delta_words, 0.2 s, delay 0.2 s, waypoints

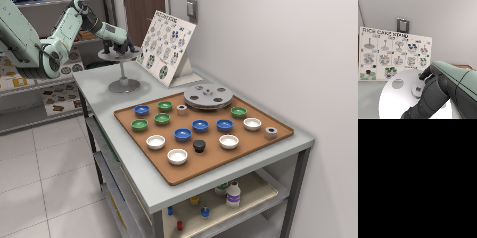R -271 398 1254, -2 91 41, 100 -1 5, 60, tips 19 3 150, 19 111 151, 8 54 76, -14 52 67. Base. Camera 562, -2 51 86, 100 3 0

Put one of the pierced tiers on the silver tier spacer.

R left 1 down 10 near 1 tipaway 0 close 16t502530498i503472500m500500500r500499500 B500500500
